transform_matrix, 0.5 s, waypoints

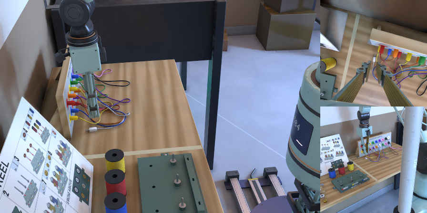R 790 -119 92, -1 -1 -100, 15 -99 1, 22. Base. Camera 649 901 766, -6 -83 -56, -100 9 -2
matrix: 0.989 0.148 -0.006 0.790 0.148 -0.989 -0.011 -0.119 -0.008 0.010 -1.000 0.092; gripper: 0.022
base: 0.000 0.000 0.000

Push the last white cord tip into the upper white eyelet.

matrix: 0.989 0.148 -0.003 0.790 0.148 -0.989 -0.001 -0.120 -0.003 0.000 -1.000 0.064
